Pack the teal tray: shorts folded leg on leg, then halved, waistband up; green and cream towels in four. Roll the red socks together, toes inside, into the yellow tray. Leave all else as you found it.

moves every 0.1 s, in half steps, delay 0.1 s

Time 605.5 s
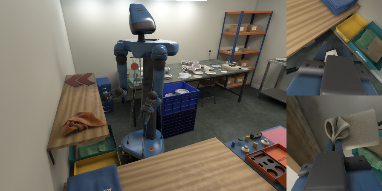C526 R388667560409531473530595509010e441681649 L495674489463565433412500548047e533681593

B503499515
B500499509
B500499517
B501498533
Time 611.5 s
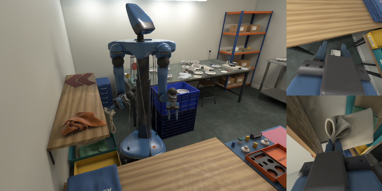C526 R425667520428530438523595520010e437681623 L553674499494564424400500507047e544681609

R451508512495514508500
R447508510494516509500
R448508507495518510500
R447508503495518510500
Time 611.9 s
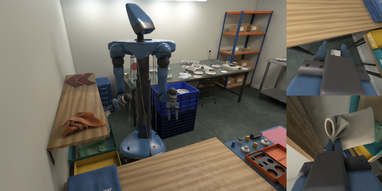C526 R415669522420525445520597514010e436681625 L553674499494564424400500507047e544681609

R448506500494516509500
R447506496497514507500
R448506493498510504500
R449504490498508504500
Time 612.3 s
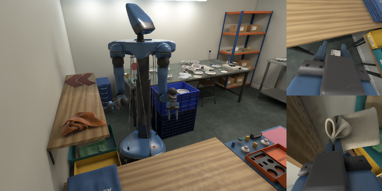C526 R403671522413518455516598509010e437681624 L553674499494564424400500507047e544681609

R449504490499506503500
R450504489498506501500
R451504486498506501500
R451504486499506503500
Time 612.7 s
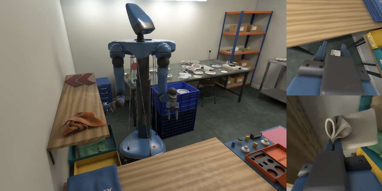C526 R391672519410517459515599507010e437681621 L553674499494564424400500507047e544681609

R449504487499506503500
R451504486498506501500
R453504485500506500500
R453502485500506500500
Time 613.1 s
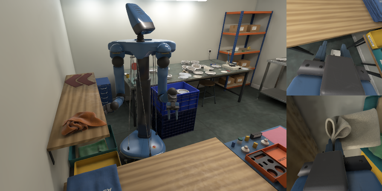C526 R380673516408516464515599506010e436681616 L553674499494564424400500507047e544681609

R453502485500504500500
R451504484499504498500
R451504484499504498500
R451502484501504497500
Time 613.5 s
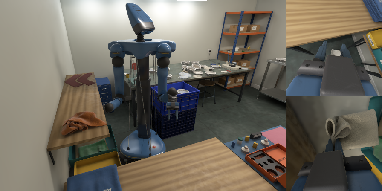C526 R369674512407517467516599506010e435680609 L553674499494564424400500507047e544681609

R453502483
R463502486500502500500
R473500491500502500500
R488500496
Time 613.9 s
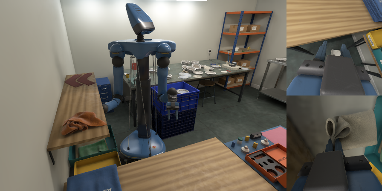C526 R359675508407519470518598506010e432679603 L553674499494564424400500507047e544681609

hold
hold
hold
R500500500498502501500
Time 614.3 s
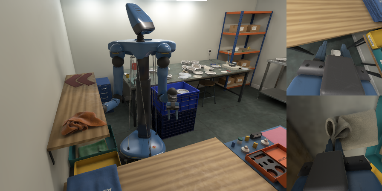C526 R358675508407519470518598507010e431678602 L553674499494564424400500507047e544681609

hold
hold
hold
hold
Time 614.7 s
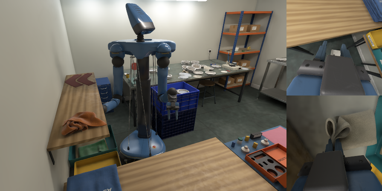C526 R358675508406519471518598506010e431678602 L553674499494565424400500507047e544681609

R498506501e500510500 L500508500e500510500
R498522501e500526500 L500524500e500526500
R500538500e500538500 L500540500e500538500
R500546500e501542502 L500546500e499542503
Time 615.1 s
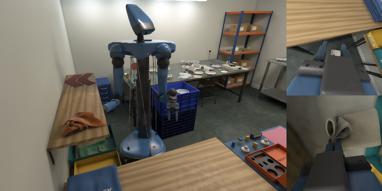C526 R357678508406519471518598506010e431681602 L553677499494564424400500507047e544684609

R500542500e501542502 L500542500e499542503
R501532502e500540500 L501532502e501540497
R501516502e500524500 L501516502e500524496
hold
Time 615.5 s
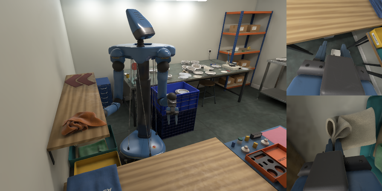C526 R357687508406519471518598506010e431690602 L553686499494564424400500507047e544693610

R500498500499500498500
hold
hold
hold
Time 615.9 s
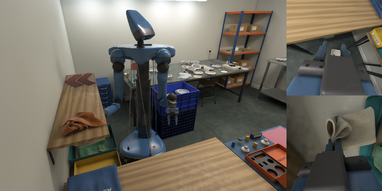C526 R358688508406519470518598506010e431691602 L553687499494564424400500507047e544694609

hold
L500500500
hold
hold
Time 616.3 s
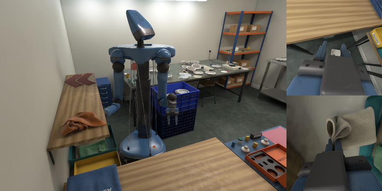C526 R357688508406519470519598506010e431691602 L553687499494565424400500507047e544694609

hold
hold
hold
R503500501500504500500
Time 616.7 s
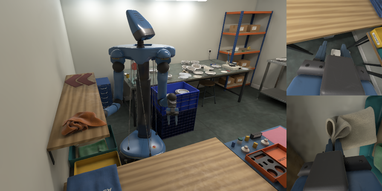C526 R358688508406519470519598506010e431691602 L553687499494564424400500507047e544694609

R504502500500508500500
R504506500499512498500
R504512502500514496500
R503520501502512492500
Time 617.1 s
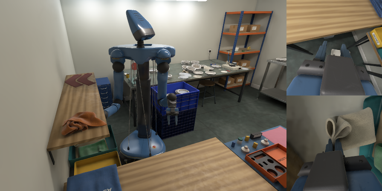C526 R358689508405520476519598505010e431690599 L553687499494564424400500507047e544694609

R501526502501510490500
R498530501501506487500
R500534500503500486500
R509528503503498486500
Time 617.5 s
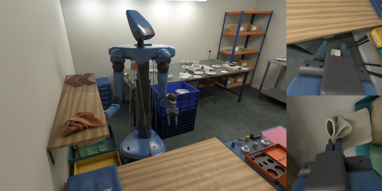C526 R358694508405527483527596505010e431689596 L553687499494564424400500507047e544694609

R520522509502496484500
R528516510500496486500
R531512511501498487500
R531512511504498488500
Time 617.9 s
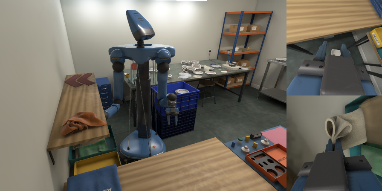C526 R362700509409537481536593507010e431690598 L553687499494564424400500507047e544694609

R531516511504496488500
R529518512501496487500
R528520510501496487500
R528522510504496488500
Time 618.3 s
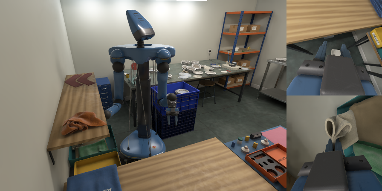C526 R369703512413545479544589510010e433691602 L553687499494565424400500507047e544694609

R528520510504496488500
R528522510503496486500
R527522509503496486500
R525522510504498488500
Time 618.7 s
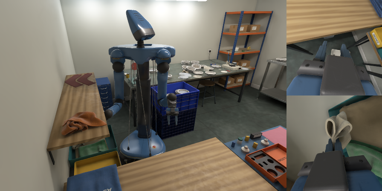C526 R375708514418553478551585514010e434692605 L553687499494564424400500507047e544694609

R526524512504498488500
R526526512503496486500
R525526510503496486500
R524524508504496488500
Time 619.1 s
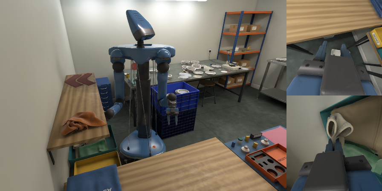C526 R381713517424561478559579518010e435692608 L553687499494564424400500507047e544694609

R525526510504496488500
R525526510503496486500
R524526508503498486500
R523526509504498488500
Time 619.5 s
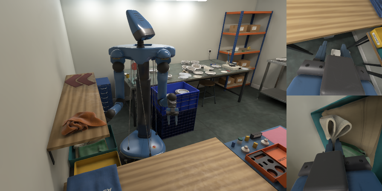C526 R387719519430568477565573521010e435693611 L553687499494564424400500507047e544694609

R523528509504496488500
R523528509504496488500
R523528509506498487500
R524530508506498487500
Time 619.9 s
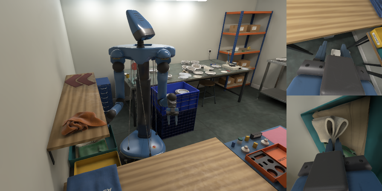C526 R392725521437574478570567525010e436693613 L553687499494564424400500507047e544694609

R522528508504498488500
R516522506502498489500
R512516504502498492500
hold
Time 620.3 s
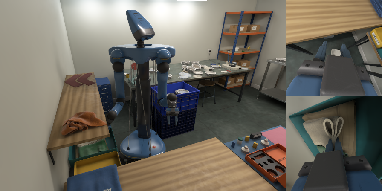C526 R396731522444580479575560528010e436693614 L553687499494564424400500507047e544694609

R503502501
hold
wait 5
R503500501
R506502501
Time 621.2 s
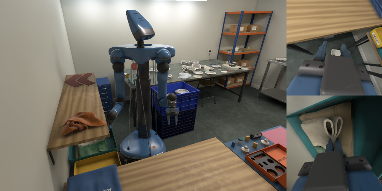C526 R397732523445581479576559528010e436693614 L553687499494564424400500507047e544694609

R507502503
R508502505
R507502503
R506502501
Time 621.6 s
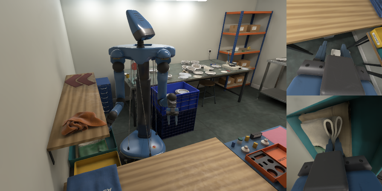C526 R398733523445581479576559528010e436693615 L553687499494564424400500507047e544694609

hold
R503500501
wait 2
R500500500500500500510
hold
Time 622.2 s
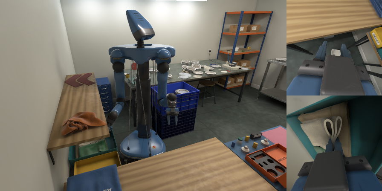C526 R399733523445581479576559528010e436693615 L553687499494564424400500507047e544694609

hold
hold
hold
hold
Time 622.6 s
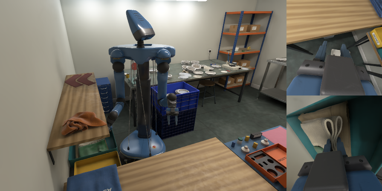C526 R399733523445581479575559528020e436693615 L553687499494564424400500507047e544694609

hold
hold
R507494503
R514488507501500497500
R522482508
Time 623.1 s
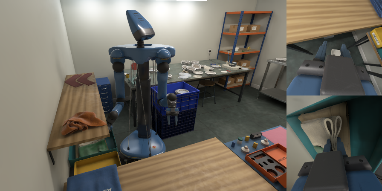C526 R400732524445581480576559528020e436693615 L553687499494564424400500507047e544694609

R525476510501500497500
R525470510
R522468508
R520466506
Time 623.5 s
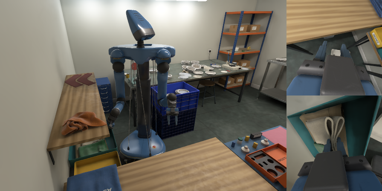C526 R405727526446582480577557529020e437693616 L553687499494564424400500507047e544694609

R520466506501498502500
R517464508
R515464509499496503500
R514464507498494504500
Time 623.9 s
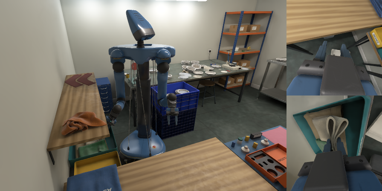C526 R409719527446581479576558530020e437693616 L553687499494564424400500507047e544694609

R514464507
R513464509499496503500
R510464508498496504500
R509470506499496503500
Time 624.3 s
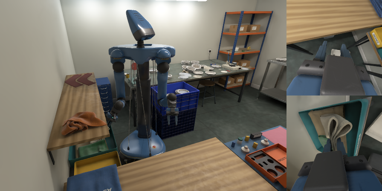C526 R412711529445580476573560532020e437693617 L553687499494564424400500507047e544694609

R506478506
hold
hold
hold
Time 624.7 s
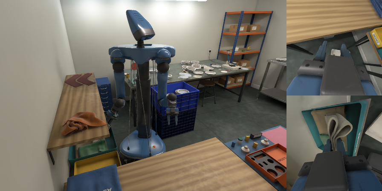C526 R413707530444579475572561533020e437693617 L553687499494564424400500507047e544694609

R500498500
R500498500
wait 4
R500500500498500501490
R500500500498500501490
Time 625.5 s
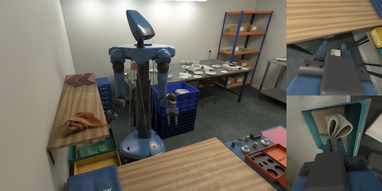C526 R413707530444579475572561533020e437693617 L553687499494564424400500507047e544694609

R501498502500500500490
hold
R500500500
R500500500500498500494
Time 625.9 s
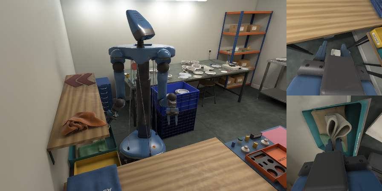C526 R413707530444579475572561532012e437693617 L553687499494564424400500507047e544694609

R500500500500500500494
R500498500500500500495
R500498500500500500495
R500500500500500500495
hold
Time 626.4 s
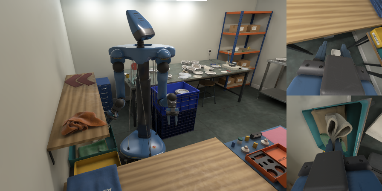C526 R413707530444579474572561532010e437693618 L553687499494564424400500507047e544694609

hold
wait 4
R497488499500500504500
R492476498497500509500
R487464494494498516500
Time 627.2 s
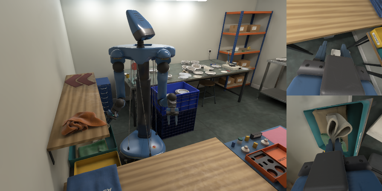C526 R413706530442577474571563532010e438693617 L553687499494564424400500507047e544694609

R483458492491498523500
R479456490489500524500
R474458488489500524500
R470458486490500525500
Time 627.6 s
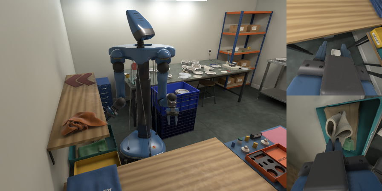C526 R408697528432566469560575527010e438693617 L553687499494564424400500507047e544694609

R467462486491502523500
R464464485491502520500
R463466486491502520500
R460470485491502520500
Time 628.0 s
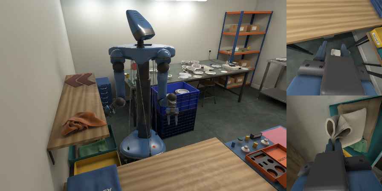C526 R401689524422552466548585522010e438693616 L553687499494564424400500507047e544694609

R459474484491502520500
R456480483493502519500
R456486483493504519500
R456492483494504516500
